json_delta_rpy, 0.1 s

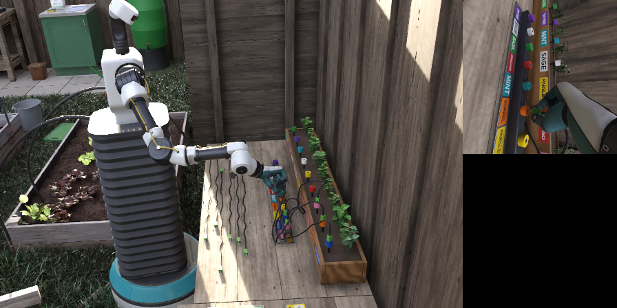R 544 -567 77, 47 -40 -79, 72 69 8, 0, tips 19 37 124, 17 58 126, 7 44 64, -10 42 56, -22 41 51. Base. Camera 118 -2049 1066, 14 87 -47, 98 -19 -6

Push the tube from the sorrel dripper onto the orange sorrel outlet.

{"arm": {"position": {"x": -0.3, "y": 0.3, "z": -1.8}, "rotation": {"roll": 0.4, "pitch": -0.8, "yaw": 0.8}, "little": {"little_x": -0.4, "little_y": 1.0, "little_z": -1.2}}}
